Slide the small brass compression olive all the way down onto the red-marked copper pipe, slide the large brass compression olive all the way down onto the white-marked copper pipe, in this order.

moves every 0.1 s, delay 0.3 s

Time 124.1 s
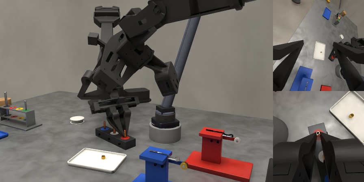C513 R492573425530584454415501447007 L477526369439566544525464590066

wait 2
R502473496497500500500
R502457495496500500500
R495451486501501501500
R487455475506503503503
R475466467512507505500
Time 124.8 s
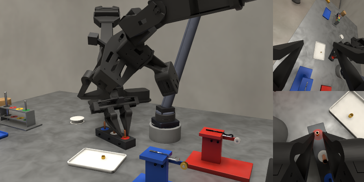C513 R491573426529584455415501447018 L477526369439566544525464590066

R466480463516511508500
R462494459515513511500
R464504458513514512500
R471513464508510510500
R478516472505506507500
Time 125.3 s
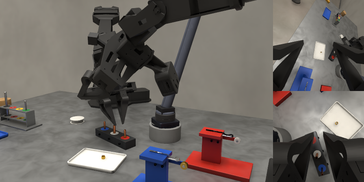C513 R487561418524590464411505454021 L477526369439566544525464590066

R486511481
hold
hold
R498492495498501500500
hold
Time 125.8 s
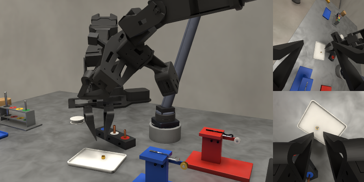C513 R476568406509597476406500467021 L477526369439566544525464590066

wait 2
R505501494
R511510492497500500500
R513517493
R512519496498499500500
R508514499
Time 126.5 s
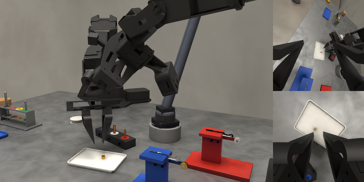C513 R475569405508597476405500468021 L477526369439566544525464590066

hold
hold
hold
hold
hold
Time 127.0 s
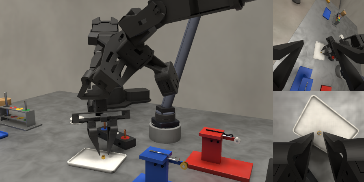C513 R479577404508597476406500467021 L477526369439566544525464590066

hold
R499496496
R498496495498500500494
R498496493
R498495492
hold
R499493493497500500485
hold
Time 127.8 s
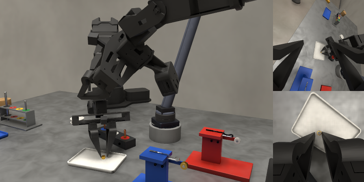C513 R479578404508597476406500467015 L477526369439566544525464590066

hold
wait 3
R498470493496500500500
R498449494494500500500
R498435504492500499500
R499427516488500498500
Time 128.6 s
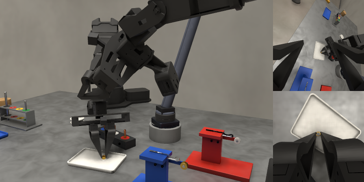C513 R479578404508597476406500467009 L477526369439566544525464590066

R499436534485500496500
R499452547484500495500
R498467557482500494500
R498478563482500494500
R499489564482501494500
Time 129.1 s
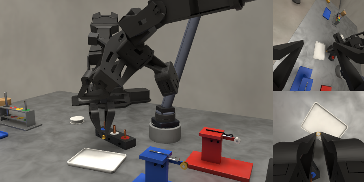C513 R478564409510595470406499467009 L477526369439566544525464590066

R500497560483502494500
R503505542487502495500
R506510520492502496500
R507507500
R507500488
